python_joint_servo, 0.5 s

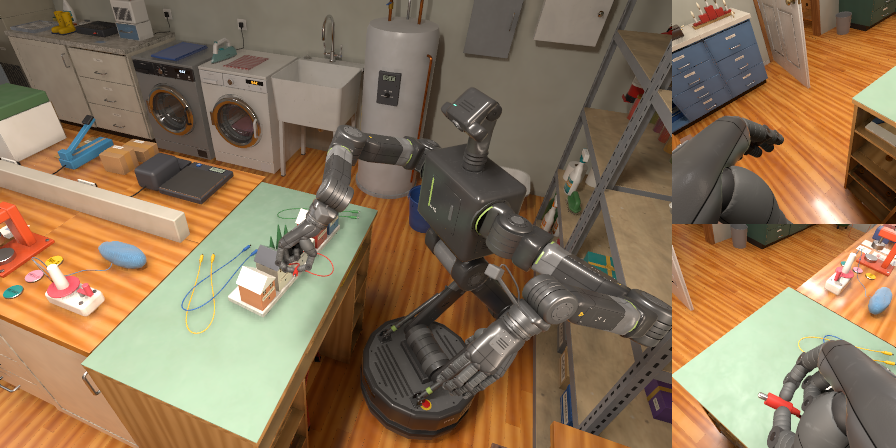R joints 112 -3 -94 64 -103 75 -76, 579 136 1145, 8 42 -91, 91 -41 -11, 0, tips 18 36 106, 20 56 108, 7 45 62, -10 43 55, -22 41 50. L joints 98 112 -70 122 92 -71 50, 328 471 1132, 21 -35 -91, -86 -50 0, 96, tips 15 12 123, 21 -106 124, 4 -106 125, -13 -107 122, -28 -104 102. Torso joints 308. Base. Camera 736 817 1865, -28 -73 -63, -94 34 2
right.servo_j([1.950, -0.052, -1.645, 1.111, -1.793, 1.304, -1.333])
right.gripper.move(0.000)
right.move_thumb(0.018, 0.036, 0.106)
right.move_index(0.020, 0.056, 0.108)
right.move_middle(0.007, 0.045, 0.062)
right.move_ring(-0.010, 0.043, 0.055)
right.move_little(-0.022, 0.041, 0.050)
left.servo_j([1.716, 1.947, -1.227, 2.122, 1.603, -1.239, 0.874])
left.gripper.move(0.096)
left.move_thumb(0.015, 0.012, 0.123)
left.move_index(0.021, -0.106, 0.124)
left.move_middle(0.004, -0.106, 0.125)
left.move_ring(-0.013, -0.107, 0.122)
left.move_little(-0.028, -0.104, 0.102)
torso.move(0.308)
base.move(0.000, 0.000, 0.000)

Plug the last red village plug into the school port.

right.servo_j([1.778, -0.023, -1.701, 1.501, -2.049, 1.502, -0.738])
right.move_thumb(0.019, 0.047, 0.101)
right.move_index(0.021, 0.044, 0.101)
right.move_ring(-0.010, 0.043, 0.056)
left.servo_j([1.715, 1.946, -1.227, 2.125, 1.601, -1.239, 0.877])
